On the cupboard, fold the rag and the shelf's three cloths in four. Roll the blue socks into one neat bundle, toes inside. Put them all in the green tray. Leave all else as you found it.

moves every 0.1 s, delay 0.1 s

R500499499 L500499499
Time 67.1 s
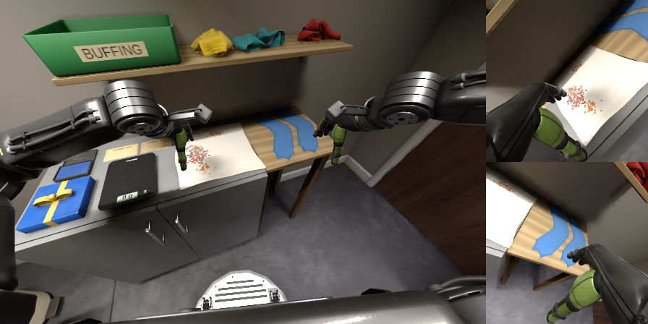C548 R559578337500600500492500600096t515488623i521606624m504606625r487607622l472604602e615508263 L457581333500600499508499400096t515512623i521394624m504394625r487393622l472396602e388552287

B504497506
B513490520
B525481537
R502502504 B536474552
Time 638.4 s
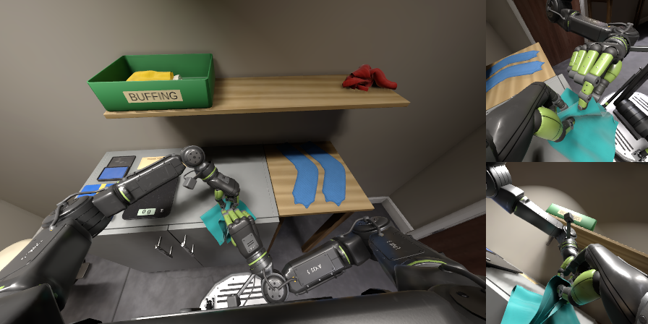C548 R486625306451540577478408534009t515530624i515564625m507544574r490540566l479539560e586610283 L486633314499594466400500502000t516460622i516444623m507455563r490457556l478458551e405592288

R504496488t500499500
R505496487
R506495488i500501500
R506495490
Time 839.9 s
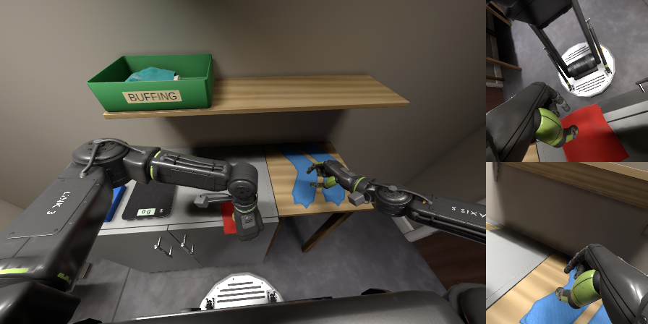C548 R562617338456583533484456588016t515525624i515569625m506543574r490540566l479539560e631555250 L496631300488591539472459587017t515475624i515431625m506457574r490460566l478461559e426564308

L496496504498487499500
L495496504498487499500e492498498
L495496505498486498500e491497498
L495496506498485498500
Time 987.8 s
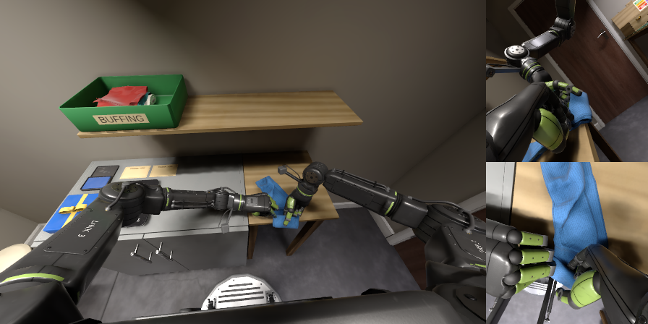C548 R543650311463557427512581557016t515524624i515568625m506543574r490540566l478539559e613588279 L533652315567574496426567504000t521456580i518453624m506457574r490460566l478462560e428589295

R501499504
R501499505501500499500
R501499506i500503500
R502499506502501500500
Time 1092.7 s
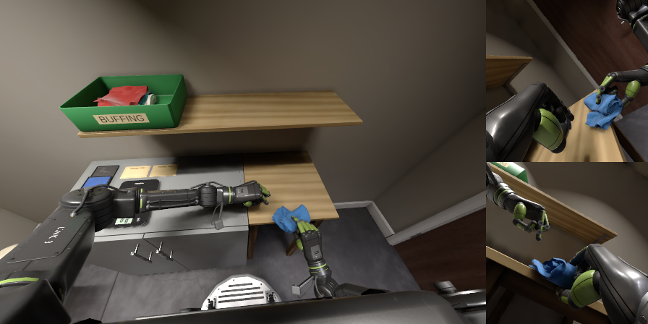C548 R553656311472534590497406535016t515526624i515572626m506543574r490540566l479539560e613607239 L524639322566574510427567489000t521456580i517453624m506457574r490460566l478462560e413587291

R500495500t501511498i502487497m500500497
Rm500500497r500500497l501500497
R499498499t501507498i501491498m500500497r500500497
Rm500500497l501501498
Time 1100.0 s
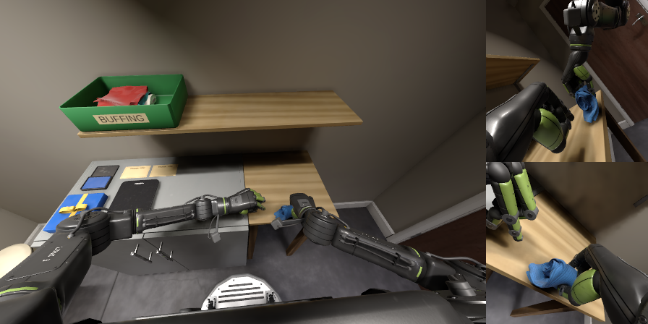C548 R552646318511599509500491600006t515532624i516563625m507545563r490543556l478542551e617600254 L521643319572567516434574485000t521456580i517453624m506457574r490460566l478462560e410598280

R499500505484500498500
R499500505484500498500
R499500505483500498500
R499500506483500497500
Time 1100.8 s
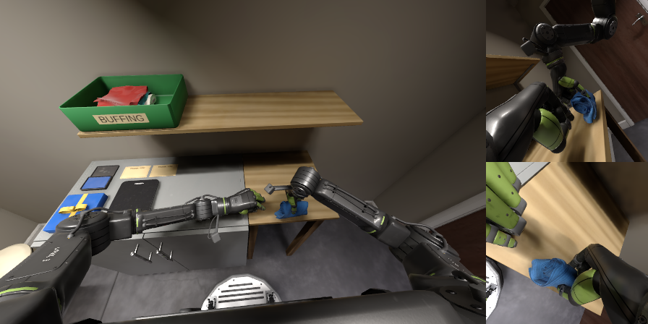C548 R552647322517590459501541591006t515532624i516563625m507545563r490543556l478542551e606603273 L521643319572567516434574485000t521456580i517453624m506457574r490460566l478462560e410598280

R499502505485500498500
R499502504486500498500
R499501503486500498500e489493519
R499501503488500498500e493488520
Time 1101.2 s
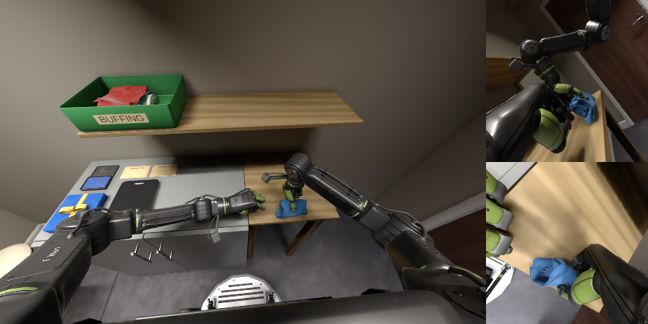C548 R551648323520577439502561579006t515532624i516563625m507545563r490543556l478542551e599603280 L521643319572567516434574485000t521456580i517453624m506457574r490460566l478462560e410598280

R500501503490500498500e494488517
R500501501491500499500
R500500501493500499500e494494511
R499500501496500499500
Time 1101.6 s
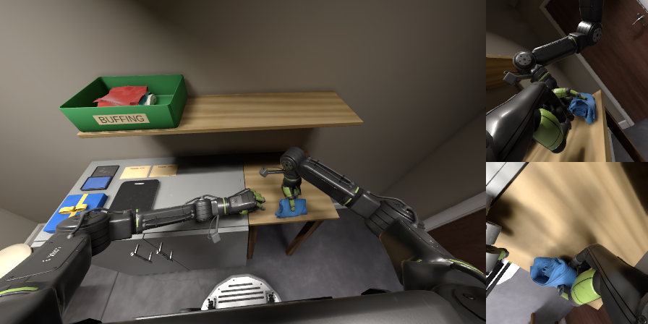C548 R551648324521566428503573568006t515532624i516563625m507545563r490543556l478542551e596599287 L521644319572567516434574485000t521456580i517453624m506457574r490460566l478462560e410598280

R500500500498501500500e499494506
Re500495504
R500499499499500500500
hold
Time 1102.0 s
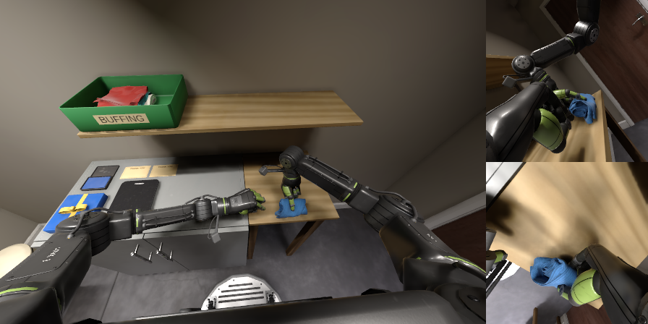C548 R551648324521564426504575566006t515532624i516563625m507545563r490543556l478542551e595596290 L521644319572567516434574485000t521456580i517453624m506457574r490460566l478462560e410598280

hold
R500499499500500501500 L503496500501500499500
R501499499500500503500e505495501 L507493502
R501498499500500506500e509493500 L512490504
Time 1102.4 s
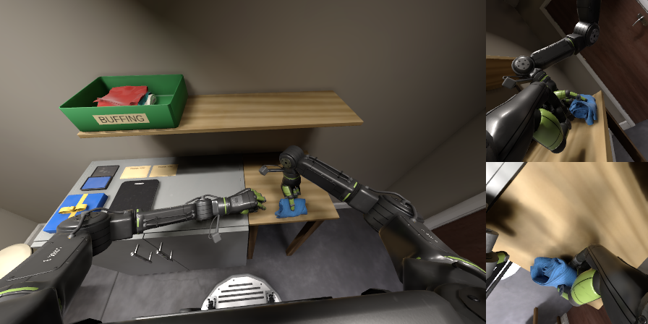C548 R551648324520564426503576566006t515532624i516563625m507545563r490543556l478542551e595596290 L522643319573567517435575485000t521456580i517453624m506457574r490460566l478462560e410598280

R501498500499500508500 L515488506
R501499499499500509500 L517489506
R500499499499500508500 L516492505
R500498499500500506500 L516495504
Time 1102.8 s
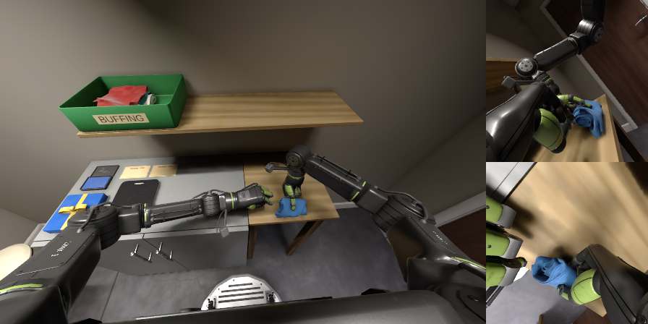C548 R552648324514565425495576565006t515532624i516563625m507545563r490543556l478542551e599594289 L528639322573567516435575485000t521456580i517453624m506457574r490460566l478462560e414597283

R500498499500501504500 L515497504
L514498503
R499499499500500501500 L514499503
L512499502
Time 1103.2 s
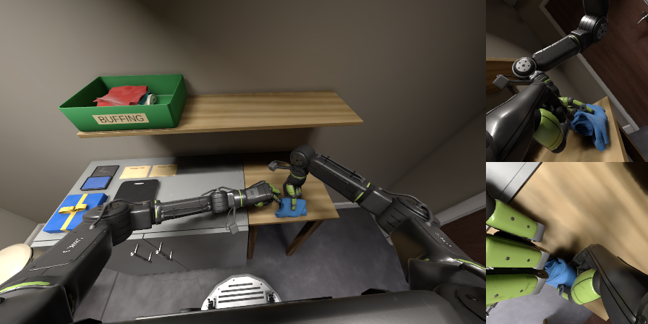C548 R551648324509565425490576565006t515532624i516563625m507545563r490543556l478542551e600595287 L536638324573567516435575485000t521456580i517453624m506457574r490460566l478462560e420598286

L509499502
L505503502
L502508501
L501512501
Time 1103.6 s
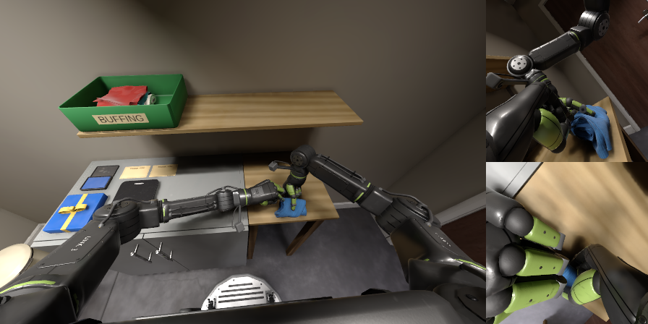C548 R551648324509565425490576565006t515532624i516563625m507545563r490543556l478542551e600595287 L539639325573567516435575485000t521456580i517453624m506457574r490460566l478462560e425599287

L501513501
L500511501
L499509501
L499508501501500500500
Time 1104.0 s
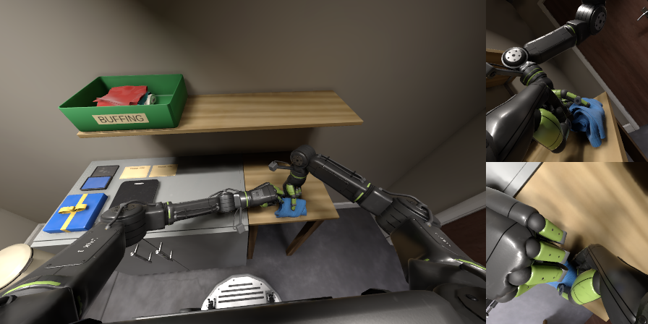C548 R551648324509565425490576565006t516532624i516563625m507545563r490543556l478542551e600595287 L540645326573566516435575485000t521456580i517453624m506457574r490460566l478462560e428601287

L499508501
L499506500
L499505500
Rt500509497 L499504500
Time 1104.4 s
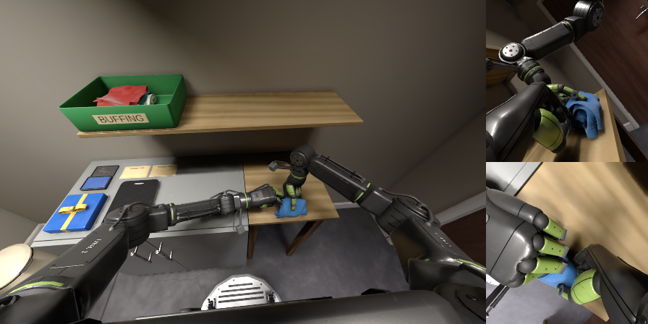C548 R551648324509565425490576565006t516532624i516563625m507545563r490543556l478542551e600595287 L540648327573566517435575486000t521456580i517453624m506457574r490460566l478462560e430602286

L499502500
Li500499500
hold
Li500498501
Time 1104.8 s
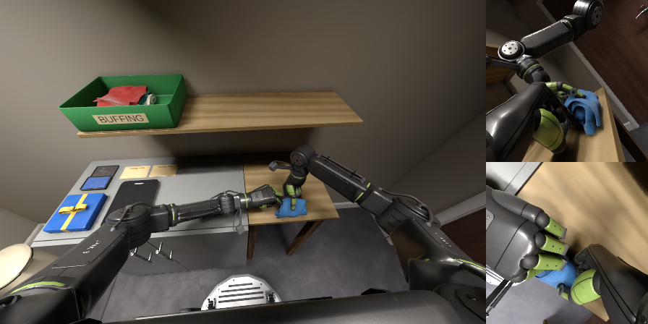C548 R551648324509565425490576565006t516532624i516563625m507545563r490543556l478542551e600595287 L540650327573566517435575486000t521456580i517453624m506457574r490460566l478462560e430603286

hold
Li499497501
L500500499i499497501
L500501499
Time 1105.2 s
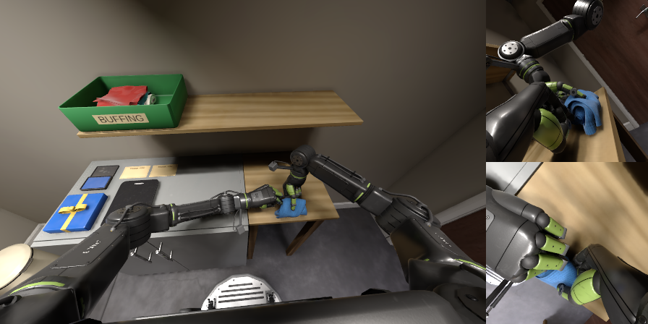C548 R551648324509565425490576565006t516532624i516563625m507545563r490543556l478542551e600595287 L540650327573567517435575486000t521456580i517452625m506457574r490460566l478462560e430603286

hold
L500500499
L500501499
hold
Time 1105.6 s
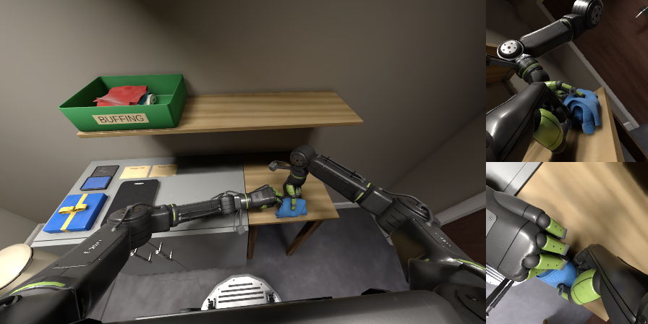C548 R551648324509565425490576565006t516532624i516563625m507545563r490543556l478542551e600595287 L540650327573566517435575486000t521456580i517451625m506457574r490460566l478462560e431603286

L499501499i500499500
L500501499i500501500
hold
L500500499
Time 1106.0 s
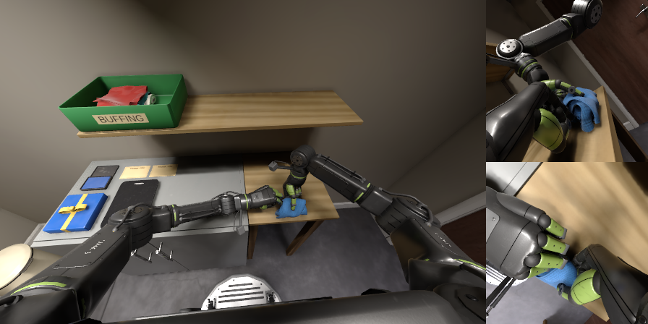C548 R552648324509565425490576565006t516532624i516563625m507545563r490543556l478542551e600595287 L540651327573566517435575486000t521456580i517452625m506457574r490460566l478462560e432603286

L499501499
L500501499
hold
L500500499
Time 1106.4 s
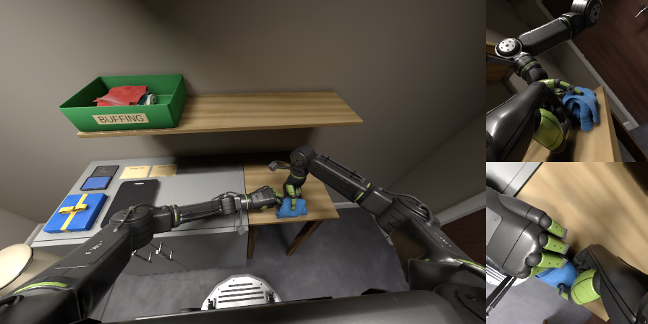C548 R551648324509565425490576565006t516532624i516563625m507545563r490543556l478542551e600595287 L540652327573566517435575486000t521456580i517452624m506457574r490460566l478462560e432603285

L500501499
L500501499
hold
L500500498
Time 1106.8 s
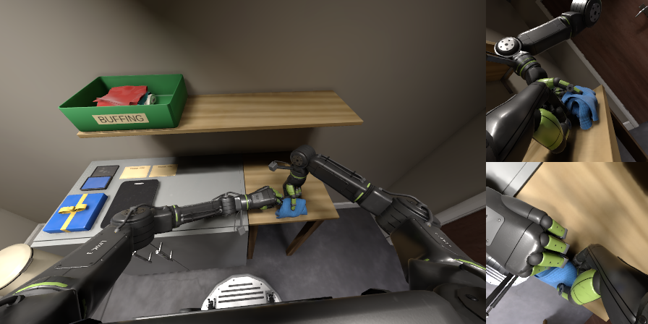C548 R551648324509565425490576565006t516532624i516563625m507545563r490543556l478542551e600595287 L540652327573566517435575486000t521456580i517452624m506457574r490460566l478462560e433604285

L500501499
L500501499
L500501499i500499500
hold
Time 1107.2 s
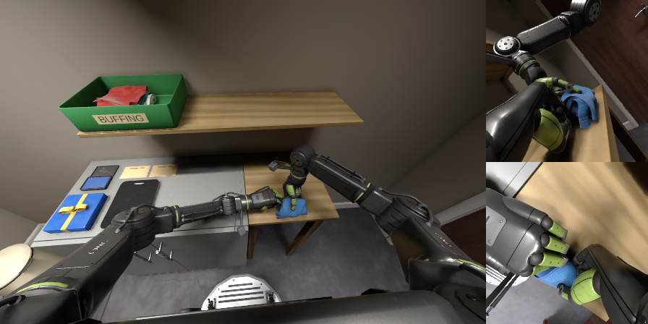C548 R551648324509565425490576565006t516532624i516563625m507545563r490543556l478542551e600595287 L541653327573566517435575486000t521456580i517452624m506457574r490460566l478462560e433604285

L500501499
Li500501500
Li500502500
Li500501500
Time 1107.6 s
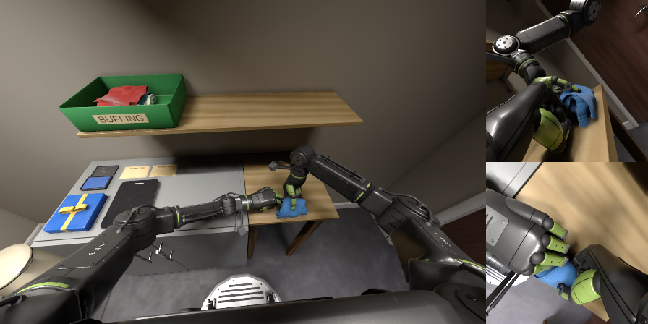C548 R551648324509565425490576565006t516532624i516563625m507545563r490543556l478542551e600595287 L541654327573567517435575486000t521456580i517452624m506457574r490460566l478462560e434604285

Li500499500
L499499499
hold
hold
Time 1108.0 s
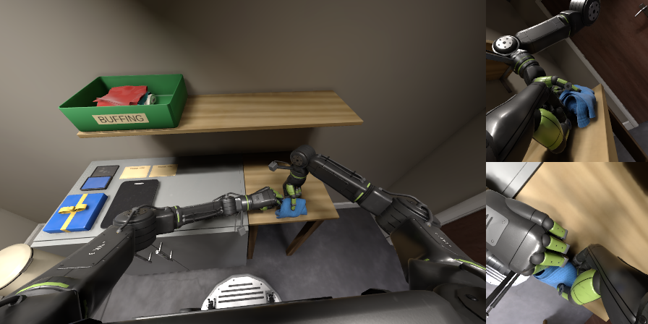C548 R551648324509565425490576565006t516532624i516563625m507545563r490543556l478542551e600595287 L541654327573567517435575486000t521456580i518454624m506457574r490460566l478462560e434604285

hold
L499500499i499497501
Li499496501
hold
L500500499i499496501
hold
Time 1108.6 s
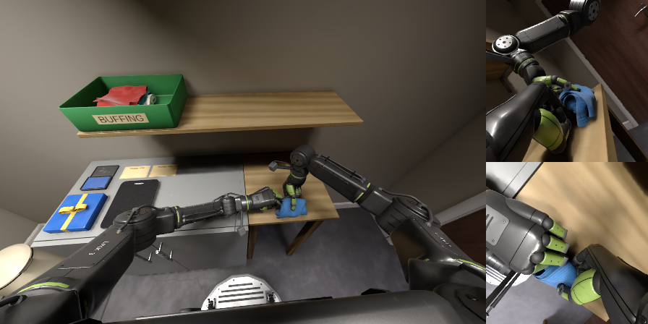C548 R551648324509565425490576565006t516532624i516563625m507545563r490543556l478542551e600595287 L541654327573567517435575486000t521456580i517454624m506457574r490460566l478462560e434604285

L499501499i499495501
hold
L499500499i499495502
L499500499i499494502
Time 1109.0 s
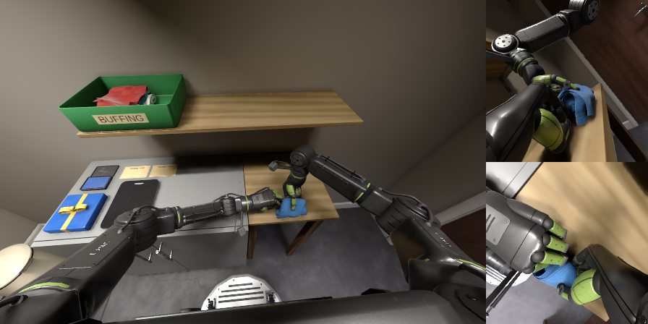C548 R551648324509565425490576565006t516532624i516563625m507545563r490543556l478542551e600595287 L541655327573566517435575486000t521456580i517453624m506457574r490460566l478462560e434605285

Li499496501
L500500499
L500500499i500501500
hold
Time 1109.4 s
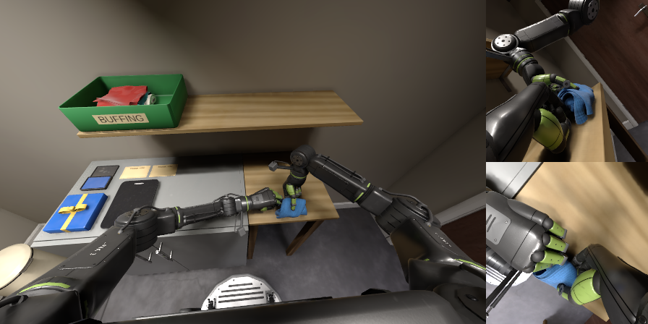C548 R551648324509565425490576565006t516532624i516563625m507545563r490543556l478542551e600595287 L541655327573567517435575486000t521456580i517449625m506457574r490460566l478462560e435605285

hold
Li500501499
Li500502499
hold
Li500501500
hold
L499499499i500502499
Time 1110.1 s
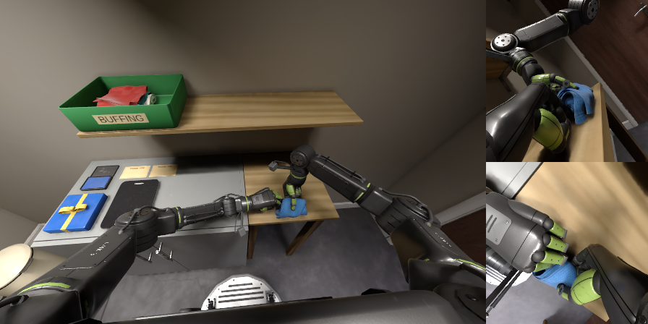C548 R551648324509565425490576565006t516532624i516563625m507545563r490543556l478542551e600595287 L541656327573567517435575486000t521456580i517452624m506457574r490460566l478462560e435605285

Li500502499
Li500503499
Li500500501
Li500498501
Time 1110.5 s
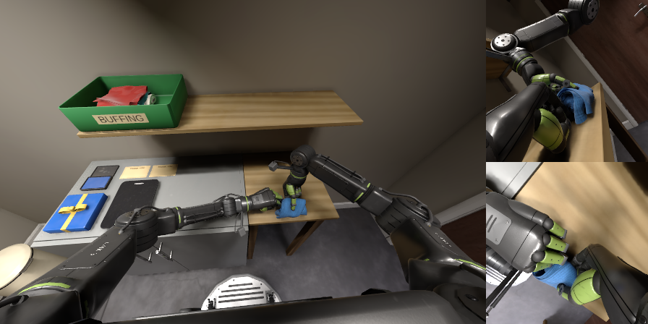C548 R551648324509565425490576565006t516532624i516563625m507545563r490543556l478542551e600595287 L541656327573566517435575486000t521456580i518454624m506457574r490460566l478462560e435605285

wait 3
R499498498
R499497498
R500496497
R500496497t500506499i501493499m500500502r500499502l500499501
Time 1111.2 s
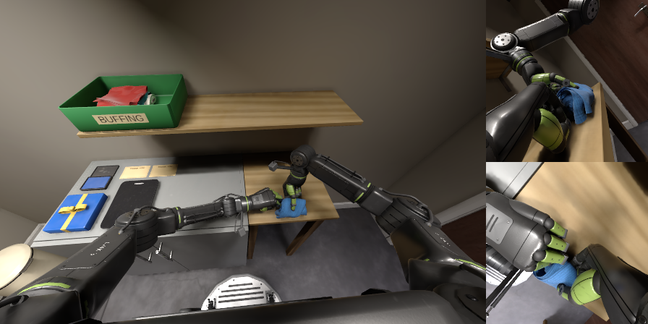C548 R551648324509565425490576565006t516532624i516563625m507545563r490543556l478542551e601595287 L541656327573567517435575486000t521456580i518454624m506457574r490460566l478462560e435605285

R499496497t500498500i500501500m500500504r500499504l500499503
R499495497t499493501i499505501m500498508r500498508l501497506
R500495496t499492500i499506500m500499509r500499505l501498507
R500495496t499490500i499508500
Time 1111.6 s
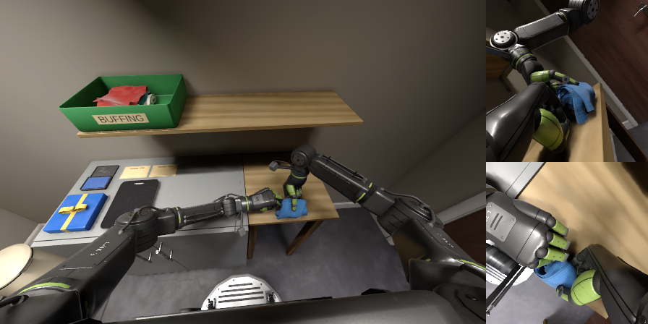C548 R551646323509565425490576565012t515528624i515567625m507544567r490541560l478540554e601594287 L541656327573567517435575486000t521456580i518454624m506457574r490460566l478462560e435605285

R499496496t500494500m500500502r500500502
R499496497t500494500i500508499m500500501
Rt500496500i500507499r500500502
R499497498t500494500i500505500r500500502
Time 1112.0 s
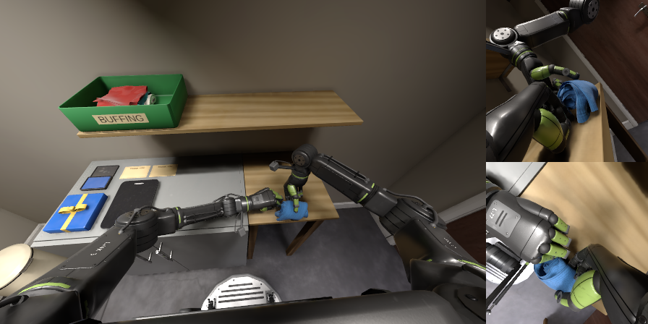C548 R552645322509565425490576565025t515519624i515576625m507543573r490540564l479539559e602594286 L541656327573567517435575486000t521456580i518453624m506457574r490460566l478462560e435605285

hold
Ri500500501
hold
hold
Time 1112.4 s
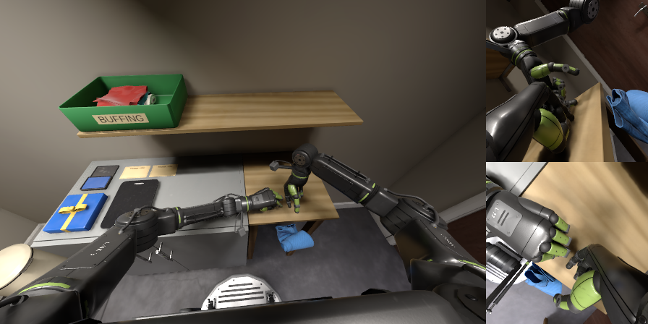C548 R552644321509565425490576565033t515514624i515581625m507543574r490540566l479539559e602594286 L541656327573567517435575486000t521456580i518453624m506457574r490460566l478462560e435605285

hold
hold
hold
hold
